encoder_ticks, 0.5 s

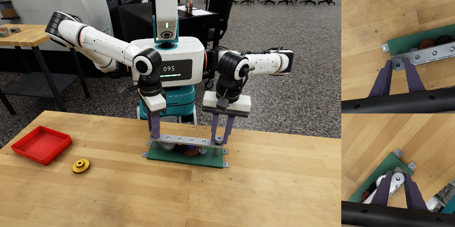R joints 139 20 -122 98 -45 77 132, 414 -85 96, 0 0 -100, -95 -30 0, 29. L joints 108 28 -86 86 105 -104 -142, 479 129 97, 0 0 -100, -38 -93 0, 28. Torso joints 217. Base. Camera 923 -80 568, -79 8 -61, 12 99 -2
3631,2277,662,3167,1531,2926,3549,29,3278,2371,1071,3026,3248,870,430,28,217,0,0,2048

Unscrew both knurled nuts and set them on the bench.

3525,2323,800,3163,1429,3015,2850,0,3331,2372,996,3026,3294,915,1183,0,216,0,0,2048
